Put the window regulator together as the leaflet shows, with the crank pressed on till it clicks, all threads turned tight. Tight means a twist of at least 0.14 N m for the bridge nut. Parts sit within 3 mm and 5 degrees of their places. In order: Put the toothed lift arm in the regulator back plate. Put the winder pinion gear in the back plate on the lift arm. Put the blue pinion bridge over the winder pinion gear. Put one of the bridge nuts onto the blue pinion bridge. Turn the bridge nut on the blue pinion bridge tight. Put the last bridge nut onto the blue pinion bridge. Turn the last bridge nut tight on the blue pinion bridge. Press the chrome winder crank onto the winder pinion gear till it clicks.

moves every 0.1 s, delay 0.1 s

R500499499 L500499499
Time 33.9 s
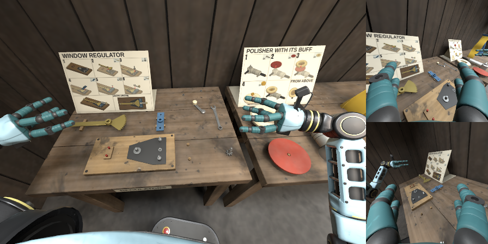C551 R545582325408516536539525589112t519434631i519566631m481566631r481434631e593612240 L403580324561514578579482441112t519566631i519434631m481434631r481566631e407614230

B498505501
B493517503
R498499498 B488532506
B484542509
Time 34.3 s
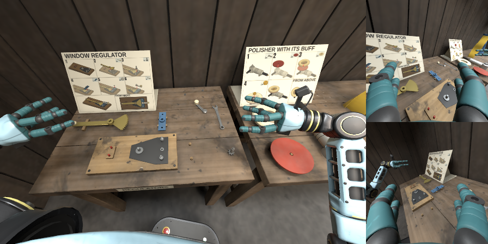C551 R544582325408516536539525589112t519434631i519566631m481566631r481434631e590612239 L402580324561514578579482442112t519566631i519434631m481434631r481566631e405614229

L493502498 B482545509
B484539508
B490526505
hold
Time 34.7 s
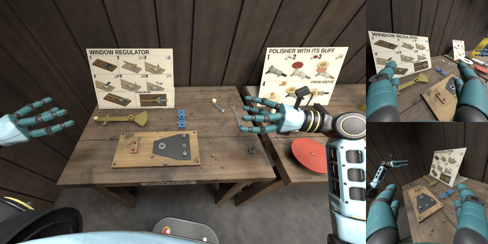C551 R546582325408517536539525589112t519434631i519566631m481566631r481434631e597612240 L403581324561513578579481441112t519566631i519434631m481434631r481566631e411614231

hold
hold
hold
hold
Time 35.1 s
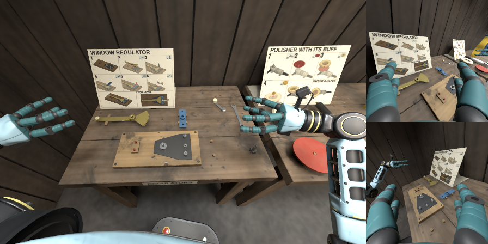C551 R545582325408516536539525588112t519434631i519566631m481566631r481434631e592612239 L403580324561514578579482441112t519566631i519434631m481434631r481566631e406614229

hold
hold
hold
hold
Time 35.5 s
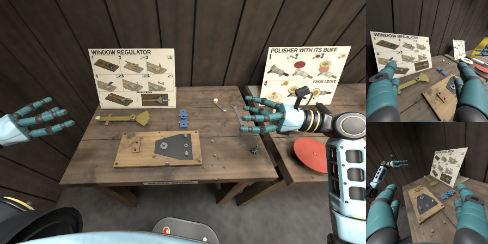C551 R545582325408516536539525588112t519434631i519566631m481566631r481434631e593612240 L403580324561514578579481441112t519566631i519434631m481434631r481566631e407614230

hold
hold
hold
hold
hold
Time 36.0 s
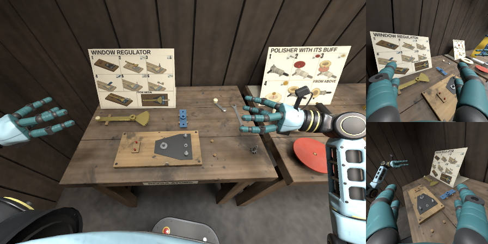C551 R545582325408516536539525588112t519434631i519566631m481566631r481434631e593612240 L403580324561514578579482441112t519566631i519434631m481434631r481566631e407614230

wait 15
R500499499t500508500i500492500m500492500r500508500 L500499499t500492500i500508500m500508500r500491500
R500498499t500512500i500488500m500488500r500512500 L500498499t500488500i500512500m500512500r500488500
Rt500511500i500489500m500489500r500511500 Lt500488500i500512500m500512500r500488500
Rt500511499i500489499m500489499r500511499 Lt500489500i500511500m500511500r500489500
Rt500511500i500489500m500489500r500511500 Lt500489500i500511500m500511500r500489500
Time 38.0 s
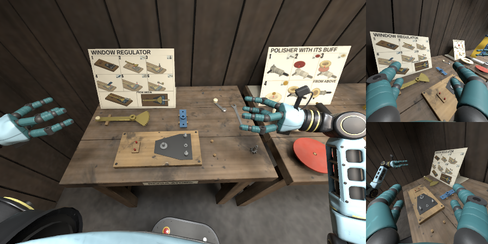C551 R545582325408516536539525588095t519445631i519556632m481556632r481444632e593612240 L403580324561514578579481441095t519555631i519444631m481444631r481556631e407614230

Rt500511495i500489497m500489497r500511497 Lt500489495i500511497m500511497r500489497
Rt500513488i500488490m500488490r500512490 Lt500489489i500511492m500511492r500489491
Rt500517482i500486485m500486485r500514485 Lt500484482i500514485m500514485r500486485
Rt500514484i500485483m500485483r500515483 Lt500486485i500515483m500515483r500485483
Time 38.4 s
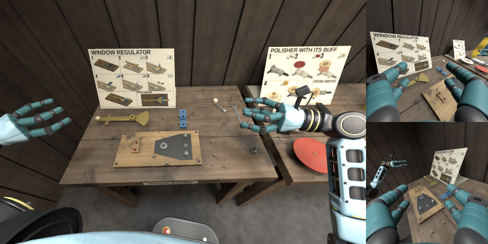C551 R545582325408516536539525588068t519459627i519543629m481543629r481457629e593612240 L403580324561514578579482441069t519541627i519457629m481457629r481543629e407614230

R500499498t500510489i500488487m500488487r500512487 L501499498t500494496i500509495m500509495r500491496
R501499497t500508494i500491490m500491490r500509490 L501499497t500490497i500518493m500518493r500482493
Rt500508497i500491494m500491494r500509494 Lt500499499i500502499m500502499r500498499
Rt500503499i500492497m500492497r500508497 L500499498t500489493i500515492m500515492r500485491
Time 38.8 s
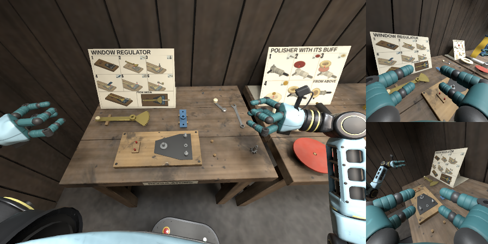C551 R545582325408516536539525588037t519475610i519528612m481528612r481472612e593612240 L403580324561514578579481441041t519528615i519471617m481471617r481528617e407614230

Rt500503500i500497499m500497499r500503499 Lt500503498i500496496m500496496r500504496
Rt500501500i500498499m500498499r500502499 Lt500496497i500507495m500507495r500493495
Rt500506497i500493496m500493496r500507496 Lt500501499i500497497m500497497r500503498
Rt500502499i500496498m500496498r500504498 Lt500504501i500495500m500495500r500506500
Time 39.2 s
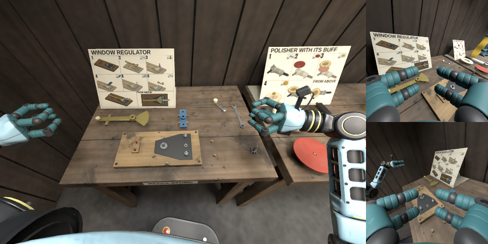C551 R545582325408516536539525588026t519480609i519522609m481522609r481478609e593612240 L403580324561514578579481441030t519524611i519478612m481478612r481522611e407614230

Rt500505497i500491496m500491496r500509496
Rt500498502i500502502m500502502r500498502
hold
R499500501501500499500
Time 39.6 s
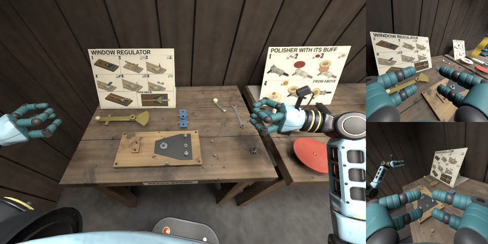C551 R546582325408516536539525588015t519484607i519515606m481515606r481485606e593612240 L403580324561514578579482441037t519527612i519474611m481474611r481527611e407614230

R499501505505502496500
R498502511510504491500e504497503
R498504518517506485500e507494504
R499504526525508478500e510492506
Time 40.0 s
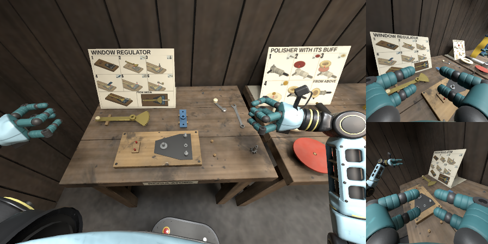C551 R545582327410518539542519589022t519481609i519519609m481519609r481481609e593612240 L403580324561514578579482441038t519528612i519473611m481473611r481527611e407614230

R500503532533509471500e511490508
R503500537541510463500e513487509
R505494540548509456500e515485509
R506486541556508448500e517482510
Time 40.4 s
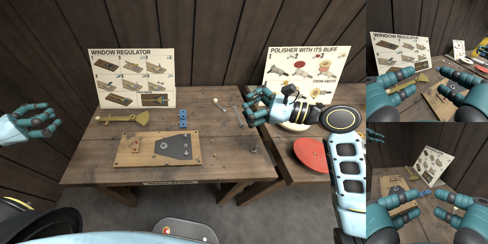C551 R545584338422529556549472583023t519481609i519519609m481519609r481481609e597608243 L403580324561514578579482441038t519528612i519473611m481473611r481527611e407614230

R506475538563506440500e519480509
R502463531569504432500e520477509
R497453521573502426500e520475507
R488445507576501422500e519474506
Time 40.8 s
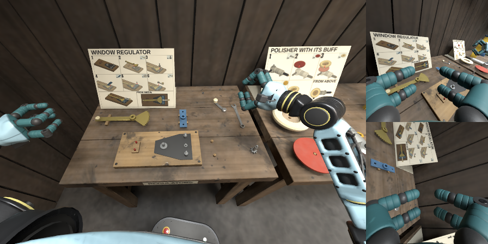C551 R547577353447523581507405531023t519481609i519519609m481520609r481480609e603601247 L403580324561514578579482442038t519528612i519473611m481473611r481527611e407614229

R478443493578499421500e519473503
R468447478577498422500e519473501
R461457466575496426500e518473499
R457473456572493430500e516474497
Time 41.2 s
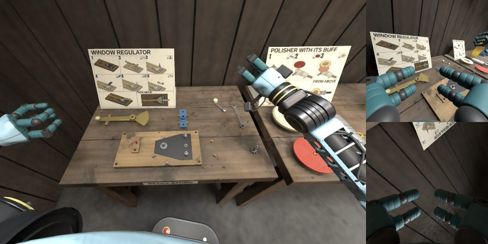C551 R541557354452487587426452453023t519481609i519519609m481520609r481480609e610592249 L403580324561514578579482441038t519528612i519473611m481473611r481527611e407614229

R456494451567489433500e515475495
R459517450560486435500e514476494
R467540453553484435500e513476493
R479560458546482434500e512476492
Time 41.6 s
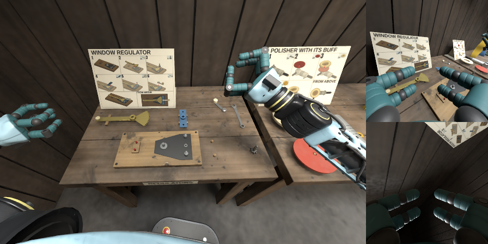C551 R526552338426474562438561451023t519481609i519519609m481520609r481480609e616583248 L403580324561514578579481441038t519528612i519473611m481473611r481527611e407614229

R495575466540482433500e511477491
R513584475534483433500e510478490
R532586484528484434500e508480491
R548582491523487436500
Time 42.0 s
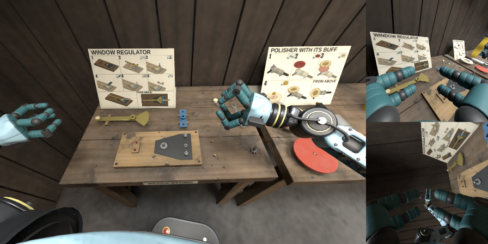C551 R521576325410516540514599491023t519481609i519520609m481520609r481480609e620575244 L403580324561514578579482441038t519528612i519473611m481473611r481527611e407614230

R561573497518489440500
R569561501514492444500
R572547503510495449500
R570535504508497454500
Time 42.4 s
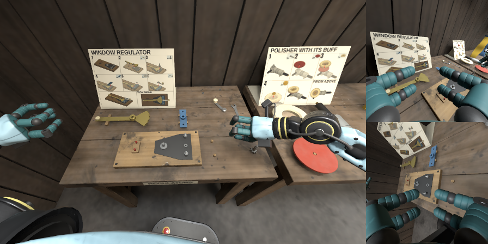C551 R540605323435565539575563520023t519481609i519520609m481520609r481480609e622569240 L403580324561514578579482441038t519528612i519473611m481473611r481527611e407614230

R565524503506499460500
R556515503504500467500
R545509502503500474500
R533504501502501481500
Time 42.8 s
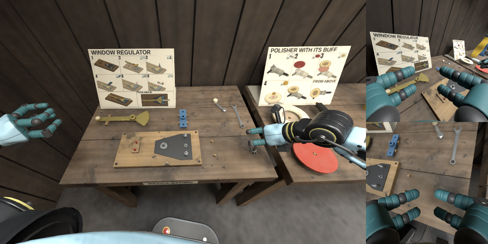C551 R564615325472585545595518526023t519481609i519520609m481520609r481480609e623566237 L403580324561514578579482441038t519528612i519473611m481473611r481527611e407614230

R520502500501501488500
R509500499
hold
hold
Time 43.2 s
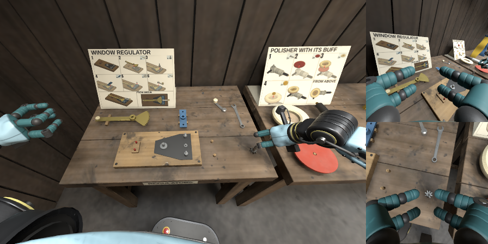C551 R574617325487588546597501526023t519481609i519520609m481520609r481480609e623565236 L403580324561514578579482441038t519528612i519473611m481473611r481527611e407614230

hold
L500500500
L500500504502499501500
L499502511504499503500
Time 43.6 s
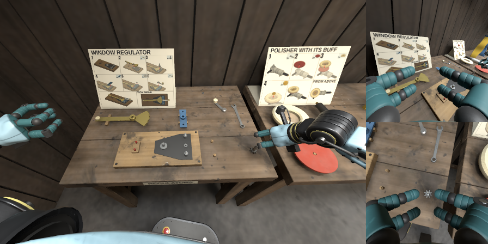C551 R574617325488588546597500526023t519481609i519520609m481520609r481480609e623565236 L403580325561514578579482442038t519528612i519473611m481473611r481527611e407614230

L499504521506498505500e497500507
L499507531508496507500e495500510
L500510540511495510500e495500512
L502513548513493514500e495501516
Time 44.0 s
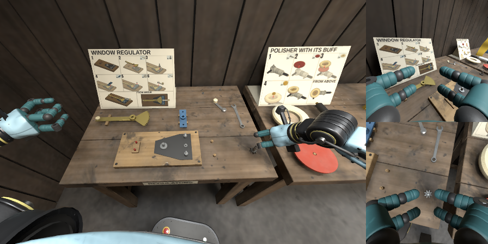C551 R574617325488588546597500526023t519481609i519520609m481520609r481480609e623565236 L403582333558511581581491443038t519528612i519473611m481473611r481527611e406614232

L505518555515492519500e495501519
L509522561516491525500e495501522
L513527564518490531500e494499524
L518531565519490538500e494498525
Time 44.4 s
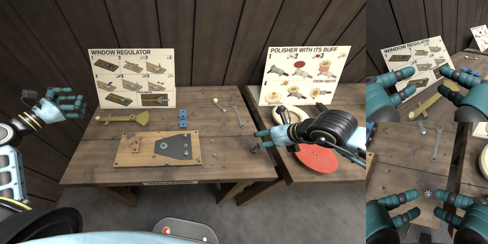C551 R574617325488588546597500526023t519481609i519520609m481520609r481480609e623565236 L405589356547509588584527452038t519528612i519473611m481473611r481527611e403614242

L524535564520490545500e493496526
L530536560522490553500e493495528
L536536554525492561500e492493529
L542532547530494571500e492492531
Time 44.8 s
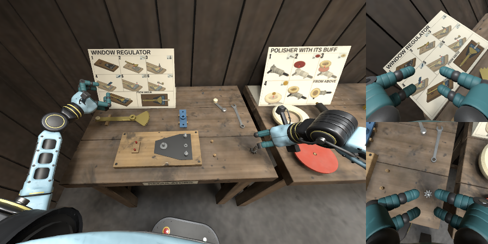C551 R574617325488588546597500526023t519481609i519520609m481520609r481480609e623565236 L413601377533509594561574472038t519528612i519473611m481473611r481527611e402613249

Re500497501 L548523540535497583500e493489535
L554509533542499594500
L559494526549501603500
L562484519556503608500e497479545
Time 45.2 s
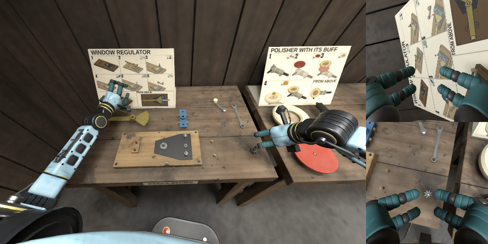C551 R574617325488588546597500526023t519481609i519520609m481520609r481480609e623565236 L430607392527495596465593514038t519528612i519473611m481473611r481527611e399609262

L564480510562504610500e495473546
L561484500568505610500e493468543
L556495490574508607500e493465540
L547509481579514604500e493462536
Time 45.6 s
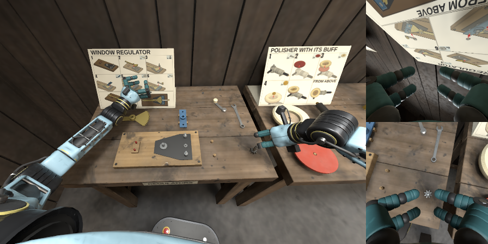C551 R574617325488588546597500526023t519481609i519520609m481520609r481480609e623564236 L452601395553477582417466544038t519528612i519473611m481473611r481527611e398602277

L535522472582522599500e492459533
L522530464581532591500e493458529
L508533460573541580500e495459525
L496531460560546569500
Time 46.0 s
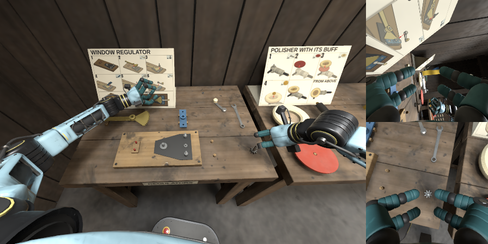C551 R574617325488588546597500526023t519481609i519520609m481520609r481480609e623564236 L466609384589501545515405472038t519528612i519473611m481473611r481527611e396589288

L484527464545547560500
L474522470533544553500
L465516478524540549500
L458510485519534546500
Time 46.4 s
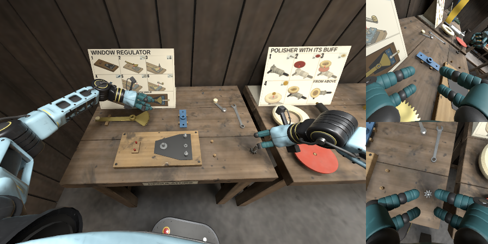C551 R574617325488588546597500526023t519481609i519520609m481520609r481480609e623564236 L459620371582557506532464412038t519528612i519473611m481473611r481527611e394574295

L453504492514528543500
L451498498511523540500
L451493501509518536500e503485507
L455490503507514532500e503487506
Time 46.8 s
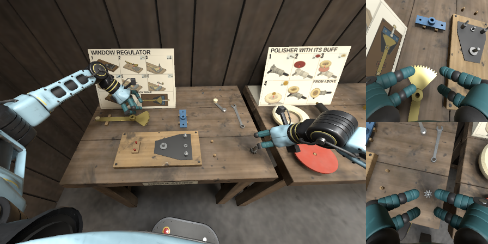C551 R574617325488588546597500526023t519481609i519520609m481520609r481480609e623564236 L443622369551586498516489402038t519528612i519473611m481473611r481527611e394568297

L460488504505511527500
L467488504504508522500
L475490503503505516500
L484493501502503511500
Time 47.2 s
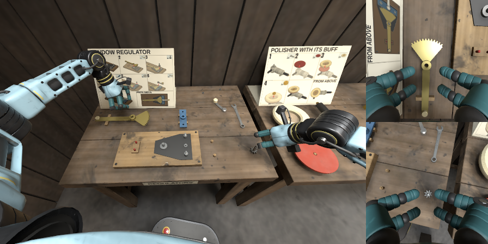C551 R574617325488588546597500526023t519481609i519520609m481520609r481480609e623564236 L429618371522598500505498400038t519528612i519473611m481473611r481527611e394563298

L492495500
hold
hold
hold
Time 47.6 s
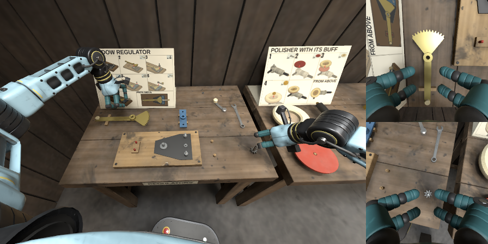C551 R574617325488588546597500526023t519481609i519520609m481520609r481480609e623564236 L426617371515599500504500400038t519528612i519473611m481473611r481527611e394562298

R500508499 L500508499
R500518499 L500518499
R500529499 L500529499
R500533499 L500533499
R500531499 L500531499
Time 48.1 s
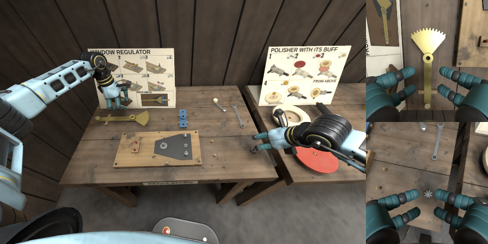C551 R574622325488588546597500526023t519481609i519520609m481520609r481480609e623566236 L426622371515599500504500400038t519528612i519473611m481473611r481527611e394563298

R500524499 L499524499
R500514499 L499514498
hold
L500501499
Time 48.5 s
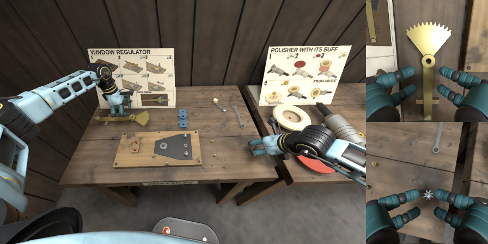C551 R574631325487588546597500526023t519481609i519520609m481520609r481480609e623569237 L426632371515599500503500400038t519528612i519473611m481473611r481527611e395567298

hold
hold
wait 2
L503507497
L506515496501500501500
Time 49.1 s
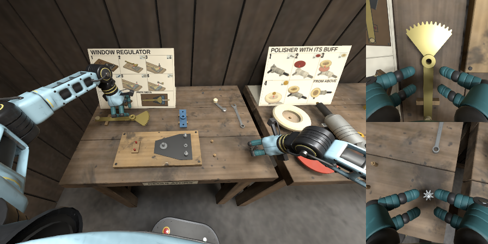C551 R574632325488588546597500526023t519481609i519520609m481520609r481480609e623569237 L426632371515599500504500400038t519528612i519473611m481473611r481527611e395567298

L506521496
L504523498
L501522499
L500520499
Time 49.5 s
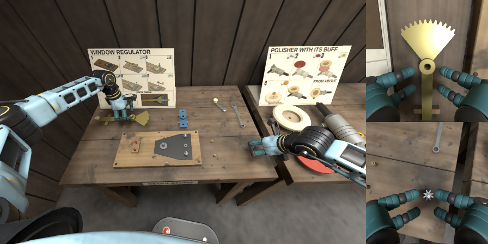C551 R574632325488588546597500526023t519481609i519520609m481520609r481480609e623569237 L428640371514599501503500400038t519528612i519473611m481473611r481527611e397570299

L499513499
hold
L500501499
hold
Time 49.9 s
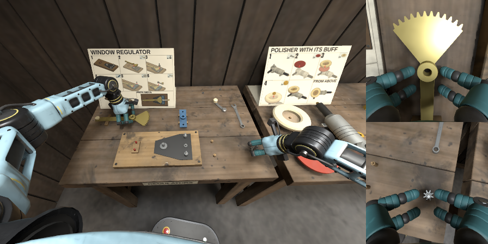C551 R574632325488588546597500526023t519481609i519520609m481520609r481480609e623569237 L427644371514599501504501400038t519528612i519473611m481473611r481527611e397571299

hold
Lt500497498i500503498m500503498r500497498
hold
Lt500497498r500497498
Lt500497499i500503499m500503499r500496499
Lt500497499i500503499m500503499r500496499
Lt500496499i500504499m500504499r500495499
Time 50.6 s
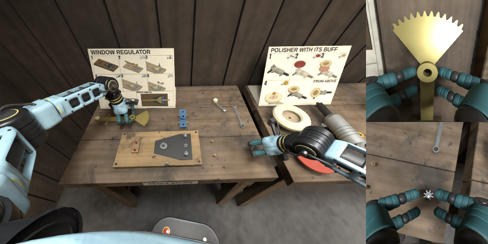C551 R574632325488588546597500526023t519481609i519520609m481520609r481480609e623569237 L428644371514599501503501400031t519524610i519476610m481476610r481523609e397571299

Lt500499500i500505500m500505500r500495500
Li500501500m500505500r500495500
Lm500505500r500500501
Lt500500499i500500499m500503500r500501500
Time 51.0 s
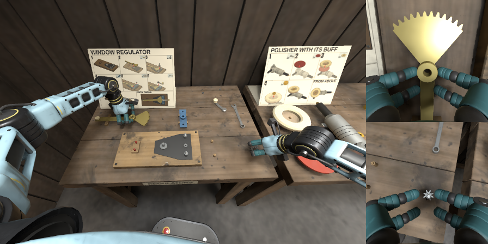C551 R574632325488588546597500526023t519481609i519520609m481520609r481480609e622569237 L428644371514599501504501400029t519523610i519477610m481481609r481519610e397571299

Lt500491495i500513492m500511493r500488493
Lt500484488i500523482m500520483r500478482
Lt500479483i500527474m500525474r500473473
Lm500521479r500477478
Lr500477479
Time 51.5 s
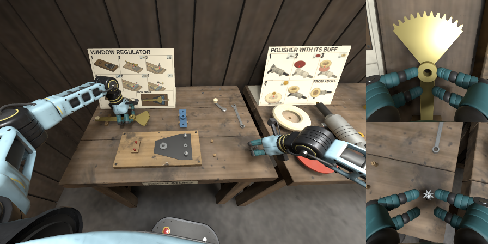C551 R574632325487588546597500526023t519481609i519520609m481520609r481480609e622569237 L427644371514599501504501400025t519521608i519480609m481485607r481516607e397571299

Lt500482485
hold
Li500526474
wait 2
L501487498
L504473495
L514461485500500498500
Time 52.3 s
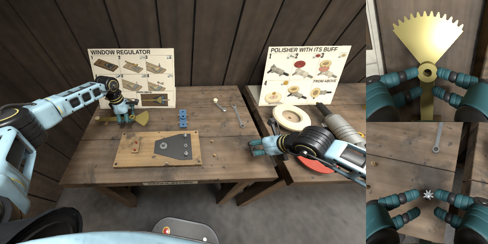C551 R574632325487588546597500526023t519481609i519520609m481520609r481480609e622569237 L428644370513599501504501400024t519521608i519480609m481485607r481516607e397571299

L526457473
L537462462
L544470456
L548480454499500499500
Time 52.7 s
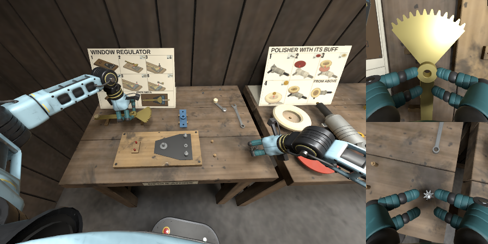C551 R574632325488588546597500526023t519481609i519520609m481520609r481480609e623569237 L435630363515599502504501400024t519520608i519480609m481485608r481516607e392566295

L549487453
L550493452499500499500
L549497451
L549502452
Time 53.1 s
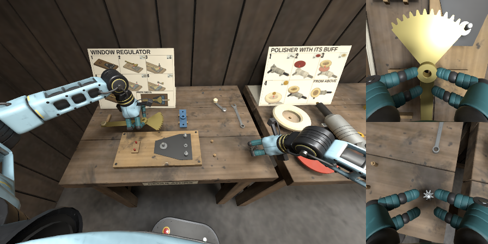C551 R574632325487588546597500526023t519481609i519520609m481520609r481480609e623569237 L452625347515599502504501400024t519520608i519480609m481485608r481516607e389565293

L546507455
L536513464500500498500e510506508
L524516475
L512511486
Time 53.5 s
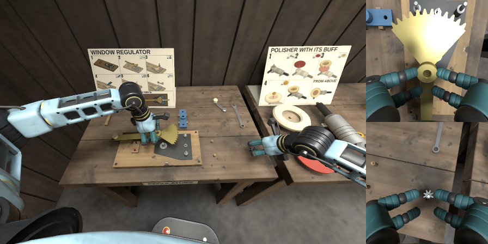C551 R574632325487588546597500526023t519481609i519520609m481520609r481480609e622569237 L469629331516599502504501400024t519520607i519480609m481485608r481516607e392568295

L505505493
hold
hold
hold
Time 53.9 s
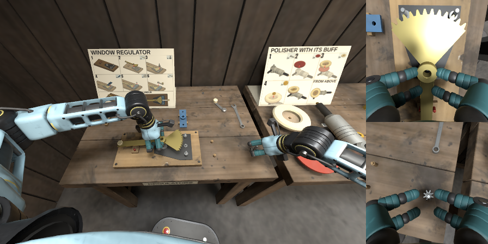C551 R574632325487588546597500526023t519481609i519520609m481520609r481480609e622569237 L471632329517599502504501400024t519520607i519480609m481485608r481516607e393569296

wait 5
L500498499500500501500
L500499498501500504500
L500501498502501507500
L500502498502501508500t500483487i500526473m500522477
L500503498502500507500
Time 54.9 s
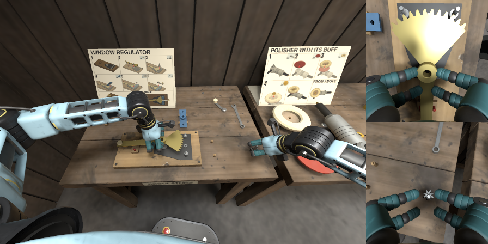C551 R574632325488588546597500526023t519481609i519520609m481520609r481480609e622569237 L471632329512599503504502400024t519520607i519480609m481485608r481516607e395569298

L500504498
L500505498501500502500
L500505499
L499505499
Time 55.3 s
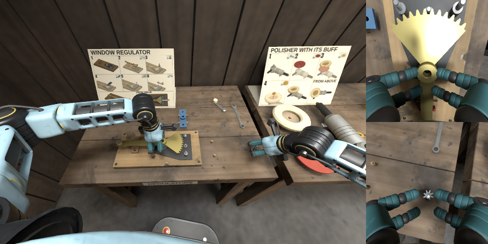C551 R574632325487588546597500526023t519481609i519520609m481520609r481480609e622569237 L471634328507600504504504400024t519520608i519480609m481485608r481516608e397570299

L499505499
L500505499
L500506499
L500506499
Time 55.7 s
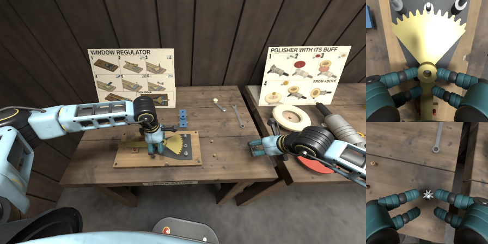C551 R574632325487588546597500526023t519481609i519520609m481520609r481480609e622569237 L471637328507600504503504400024t519520608i519480609m481485608r481516608e397571299

L499506499
L499505499
L500505499
L500505499
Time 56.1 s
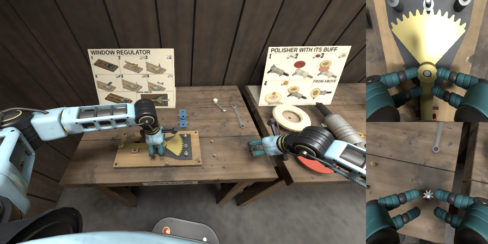C551 R574632325487588546597500526023t519481609i519520609m481520609r481480609e622569237 L471639328507600504503504400024t519520608i519480609m481485608r481516608e397572298

L500504499
L500498499
hold
hold
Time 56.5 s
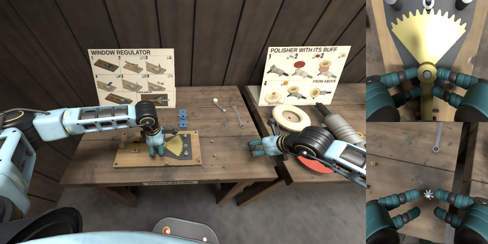C551 R574632325487588546597500526023t519481609i519520609m481520609r481480609e622569237 L471640329507600504503504400024t519520608i519480609m481485608r481516607e397572299

hold
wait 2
R502497497 Lt500484489i500524475m500521479r500479481
R503497495 L499500499t500492496i500514491m500511492r500489493
R504505495 Lt500501500i500499500m500499500r500501500
